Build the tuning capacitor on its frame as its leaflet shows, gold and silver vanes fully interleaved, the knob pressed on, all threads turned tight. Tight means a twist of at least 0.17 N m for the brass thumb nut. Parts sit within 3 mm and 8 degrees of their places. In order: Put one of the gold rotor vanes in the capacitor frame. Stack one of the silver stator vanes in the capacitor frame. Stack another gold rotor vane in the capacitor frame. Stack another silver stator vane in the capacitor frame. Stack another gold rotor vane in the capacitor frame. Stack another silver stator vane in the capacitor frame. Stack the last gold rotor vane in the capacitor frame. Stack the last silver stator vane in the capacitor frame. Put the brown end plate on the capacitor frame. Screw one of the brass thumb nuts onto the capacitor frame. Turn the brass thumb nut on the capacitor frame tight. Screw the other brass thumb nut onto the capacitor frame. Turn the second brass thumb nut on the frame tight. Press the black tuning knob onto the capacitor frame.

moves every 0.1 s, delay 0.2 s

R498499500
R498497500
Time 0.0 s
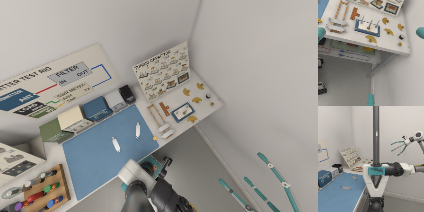C568 R579617229472561574595508529175t500404700i583548700m417548700e599649131

R498494499e500501500
R497489498e499496499
R497484498501500499500e497489497
R496479498e495483495
R497475499e494478493
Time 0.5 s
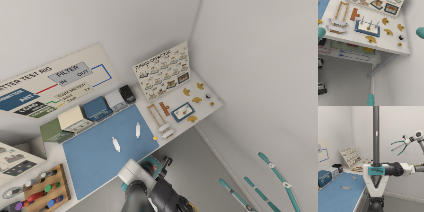C568 R580617230472561574595509529175t500404700i583548700m417548700e599648132

R498472500e493473491
R498468500e493468491
R498465500e492463489
R498469500e493468490
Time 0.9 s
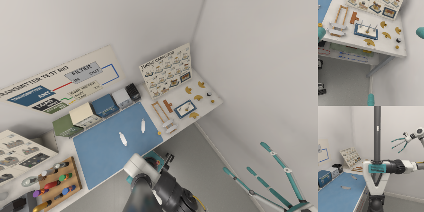C568 R588619241473561574595508529175t500404700i583548700m417548700e605648140

R498473500e493472491
R499475500e495476493
R499473500e494474493
R498474500e495475493
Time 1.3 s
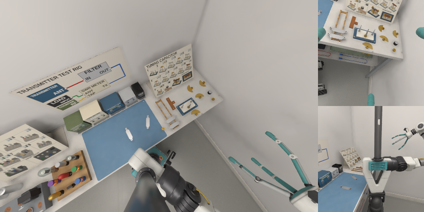C568 R595618250473561574595508529175t500404700i583548700m417548700e609644145

R498474501e494474493
R499475501e495475494
R499474500e495473493
R499476500e496477495
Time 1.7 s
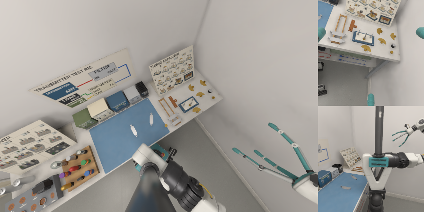C568 R601618258473561574595508529175t500404700i583548700m417548700e612642150

R499475500e496475495
R499473501e496474495
R498471501e496471495
R498471501e496471495
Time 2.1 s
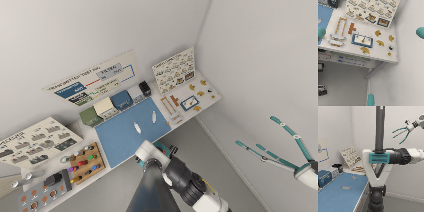C568 R607619265473561574595508529175t500404700i583548700m417548700e615640153

R499472501e496472495
R499473501e497473496
R499473501e498474497
R498473501e499476498
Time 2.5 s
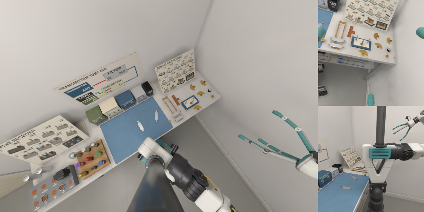C568 R611619271473561574595508529175t500404700i583548700m417548700e617637157

R499473501500500500500e499475498
R499472501e499475499
R499474501e499477499
R498476501e500480499
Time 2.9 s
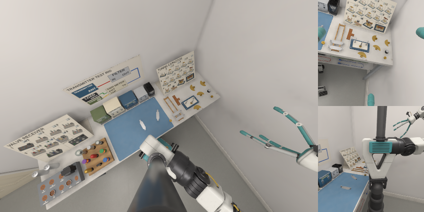C568 R614620276473561574595508529175t500404700i583548700m417548700e618635159

R498474501e500479499
R498473501e501478500
R499473501e501479500
R499476501e502482501
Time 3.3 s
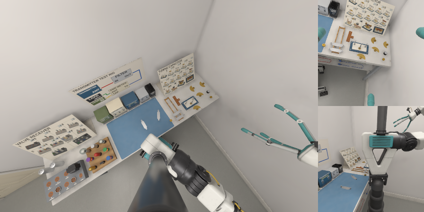C568 R616620278473561574595508529175t500404700i583548700m417548700e619633160

R499479500e504488502
R498484500e504494502
R498489500e504497504
R498494501499500500500e503500503
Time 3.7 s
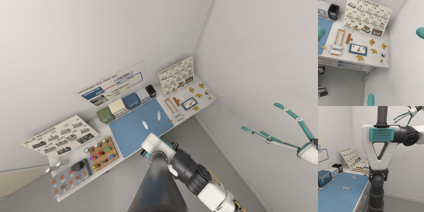C568 R617621280473561574595508529175t500404700i583548700m417548700e620635161

Re503503503
hold
R498497500
hold
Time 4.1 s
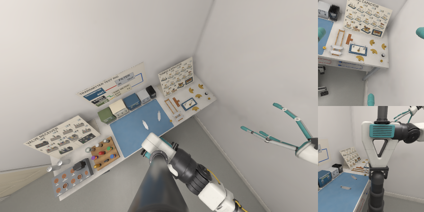C568 R617622280472562574595508529175t500404700i583548700m417548700e621636162

hold
R497496509502501504500t500502500i498499500m502499500
R497495519503502508500t500508500i493496500m507496500
R497496532506503516500t500512500i490494500m510494500
R498499541510503523500t500511500i490495500m510495500
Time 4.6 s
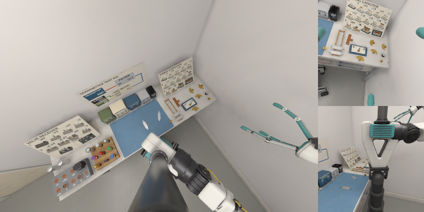C568 R617621282471560575595511528175t500406700i582547700m418547700e620634162

R504507545514503532500t500511500i491495500m509495500
R509514544517504539500t500511500i491495500m509495500
R515522540517506543500t500511500i491494500m509494500
R516527537515509544500t500511500i491494500m509494500
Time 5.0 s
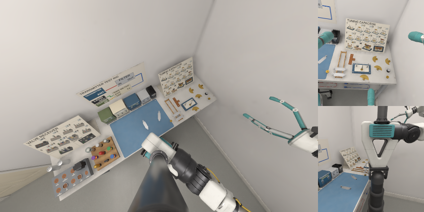C568 R617621296458540582589536528144t500422700i568539700m432539700e624641165

R515534537510511544500t500511500i490494500m509494500
R514540538505513544500t500511500i490495500m510495500e494574512
R512547539499515544500t500511500i490495500m510495500e490553506
R510553539493516543500t500511500i490494500m510495500
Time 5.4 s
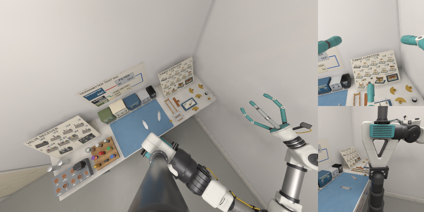C568 R622630311457502590561574528114t500437700i555532700m444532700e624670170

R509558535488517541500t500511500i490494500m510494500
R509561531485518540500t500512500i490494500m510494500
R510563524484520539500t500512500i490494500m510494500
R510563518483521539500t500512500i490494500m510494500
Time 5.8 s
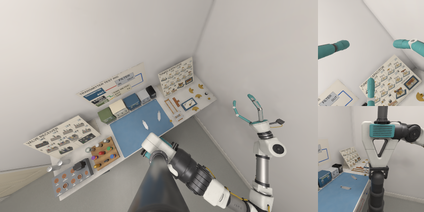C568 R628649324477493597517598511085t500452700i542524700m457525700e622678170

R511564510482522538500t500512500i489494500m511494500
R512563503482522538500t500512500i489494500m511494500
R512562497482523537500t500506500i495497500m505497500e506476499
R510560493482522538500t500504500i495497500m505497500
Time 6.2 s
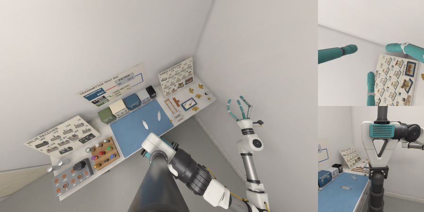C568 R634674331503509600469595492053t500469700i529517700m471517700e624671169

R505559491482521538500t500505499i495497499m505497499
R500557490481519539500t500511497i487492496m513492496
R494555491481516538500t500499500i499500500m501499500
R490552491480512537500
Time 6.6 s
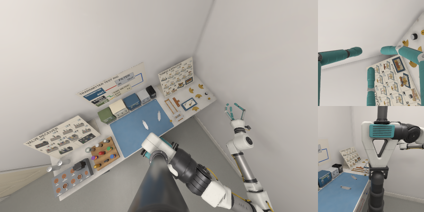C568 R639697328518535592426567488035t500477699i521512699m479512699e626668171

R486548490479509534500
R483543488479506533500
R480538484478504531500i501500500
R479532481478502530500
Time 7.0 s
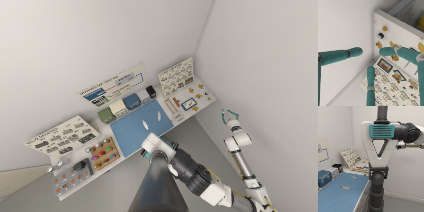C568 R636718323508563577404525490037t500475700i521513700m479512700e629670177

R478523479480500528500
R480515479483498524500
R484507483488498519500
R488502487492498513500
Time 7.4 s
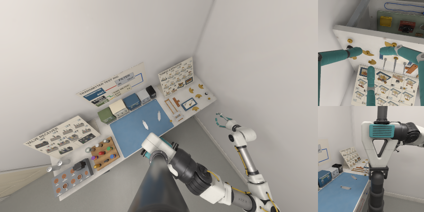C568 R628731315484579559401486491037t500475700i522513700m479512700e631671181

R492500493495499507500
hold
hold
R499499500
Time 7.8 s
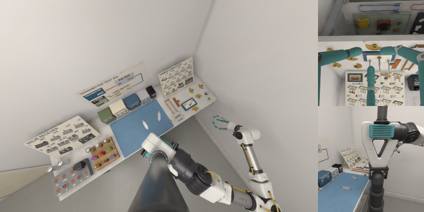C568 R623732310470581551405471491037t500475700i522513700m479512700e631671183

hold
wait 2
R497498500
R497497500
hold
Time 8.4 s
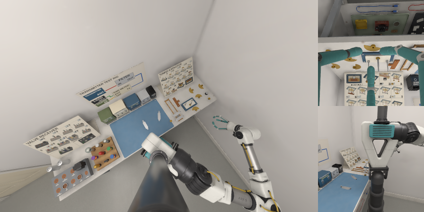C568 R623732310470581550405471491037t500475700i522513700m479512700e631671183

R498498500
hold
hold
B500498502
B499494510
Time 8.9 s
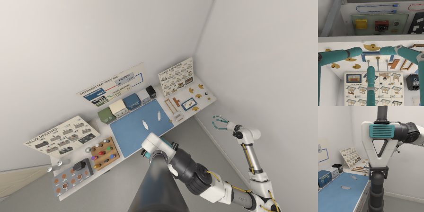C568 R623732310470581550405471491037t500475700i522513700m479512700e631671183

B497487521
B496480532
B495473541
B494467550
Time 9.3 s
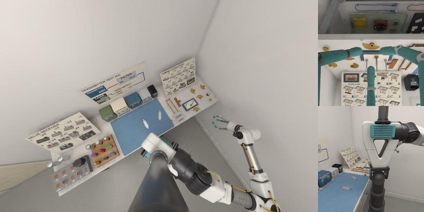C568 R624732309470581550405471491037t500475700i522513700m479512700e633670181

B493463559
B493459566
B493456571
B492453574
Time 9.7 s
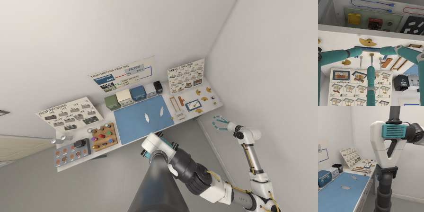C568 R624732309470581550405471491037t500475700i522513700m479512700e633670182

B492452577
B492451578
B493451577
B493452575
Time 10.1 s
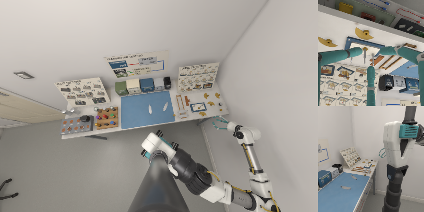C568 R624732310470581550405471491037t500475700i522513700m479512700e632671182

B493455571
B493459566
B494463559
B494468551
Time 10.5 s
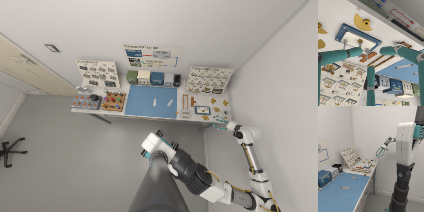C568 R623732311470581550405470491037t500475700i522513700m479512700e630671184

B495474542
B496480533
B497486522
B498493511
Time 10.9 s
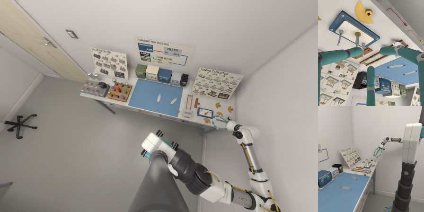C568 R622732311470581550405471491037t500475700i522513700m479512700e630671184

hold
hold
hold
hold
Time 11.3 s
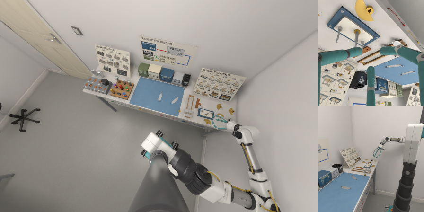C568 R622732311470581550405471491037t500475700i522513700m479512700e630671184

hold
R500501499500501500500
R499508500500508500500
R498517500500517500500
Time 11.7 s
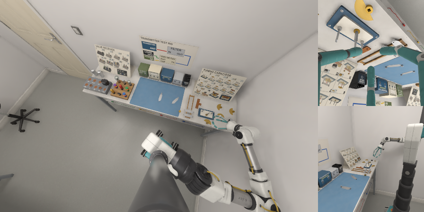C568 R623732310470581550405471491037t500475700i522513700m479512700e631671183

R496528501500528500500
R495535502500537499500
R492540503501541499500
R491540505501543500500
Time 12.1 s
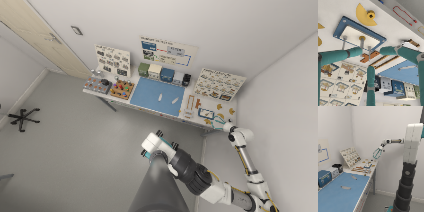C568 R624741311487582556406471520037t500475700i522513700m479512700e629673179

R492540506502544500500
R494539507502545499500
R496534505501540499500
R497526504501532499500
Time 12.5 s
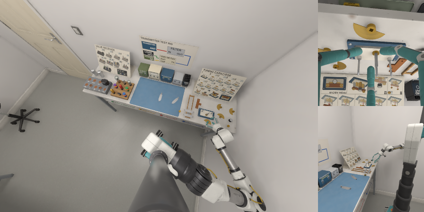C568 R623757313517582555430470565037t500475700i522513700m479512700e624691183

R498515502501520499500
R498507500500510499500
hold
hold
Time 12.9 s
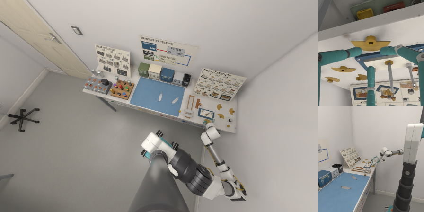C568 R624764313533581549452470582038t500475700i522513700m479512700e618706189

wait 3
R499499501
R499501501
R499504502
R499505501
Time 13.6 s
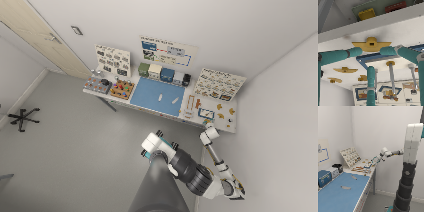C568 R624764313534581548452471583038t500475700i522513700m479512700e617706190

R499505501
R498505501
R498506501
R498506500
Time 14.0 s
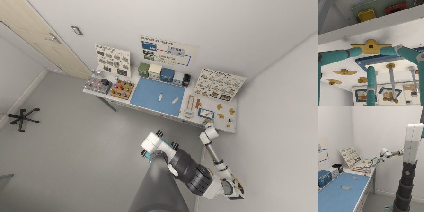C568 R624767314534581548452471583038t500475700i522513700m479512700e617707190

R499506500
R499506500
R499506500
R498505500
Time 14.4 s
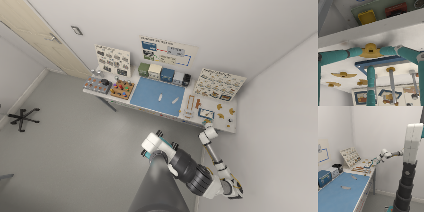C568 R624769314534581548452471583038t500475700i522513700m479512700e616708190

R498498500
R498498500
hold
Rt500499500
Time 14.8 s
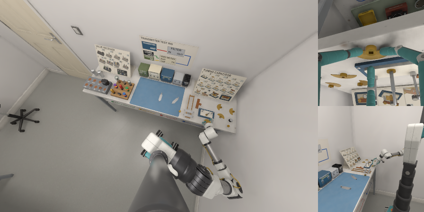C568 R624770314534581548452471583037t500475699i522513699m479512700e616708190

hold
Rt500499500
Rt500502500i497498500m503498500
R498500500500499500500t500508500i492496500m508496500
R498501499t500511500i491495500m509495500
Rt500504499i495497498m506497498
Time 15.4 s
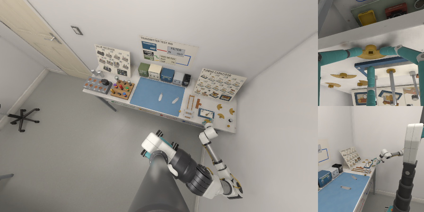C568 R624770314534581548452471583034t500476699i520511699m480511700e616708190

R498497499t500506497i490493496m509495496
R499487500t500506498m508495497
R499473501t500507498
R499457501i494492498
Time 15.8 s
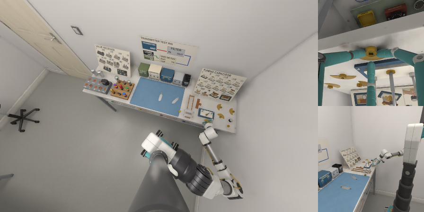C568 R624770313533581548452471582016t500483698i513510698m492505697e616708190

R499447504t500507498i496491498
R498445513
R498453525500498500500
R499471540501490499500
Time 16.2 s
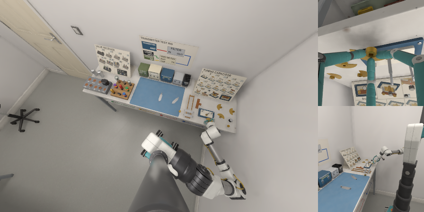C568 R624755314533581548452470582013t500483698i512510699m495502696e620704193

R500488547502481499500i495490497
R501498541503475499500
R501500529504476499500
R501499515503484499500
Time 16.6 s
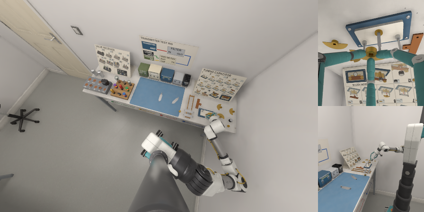C568 R624746328526580554440470574013t500483698i513509699m495502696e623703202

R499499505
hold
hold
hold
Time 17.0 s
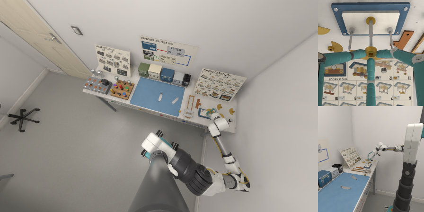C568 R623746334516579560427469561013t500483698i513509699m495502696e624701202

hold
R499499501499498499500
R499500501498496498500
R499501501498495498500
R498502500498496498500i495489497
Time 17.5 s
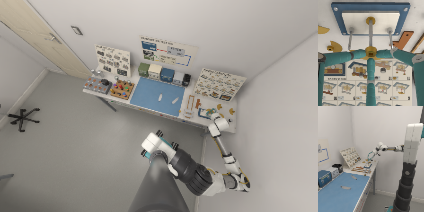C568 R624746335516579559426470560013t500483698i513509699m495502696e625700202

R498503500
R498505500
R498509500
R499512500
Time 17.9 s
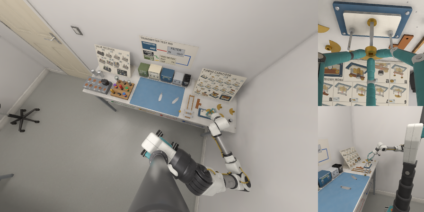C568 R623748335515580559423472558013t500483699i514508699m495502696e625700203

R499515500
R499516500
R498514500
R499512499
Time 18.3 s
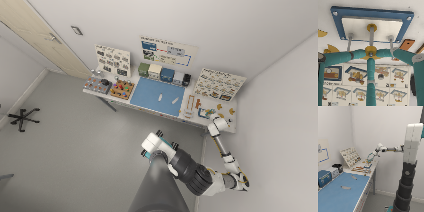C568 R623753335515580559423472558013t500483699i514508699m495502696e624702202

R498514499
R499516500
R499518500
R499518500
